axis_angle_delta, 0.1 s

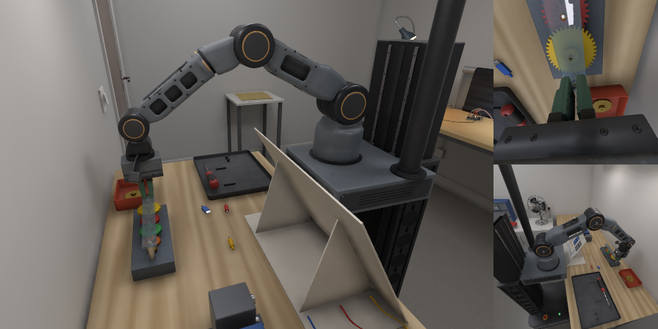R 624 -15 97, -1 0 -100, 100 6 -1, 8. Base. Camera 566 717 498, -26 -86 -43, -96 29 -1

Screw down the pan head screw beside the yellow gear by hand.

position: 0.0 0.0 0.0; rotation: 0.00 0.00 -1.00 29.0; gripper: 0.5
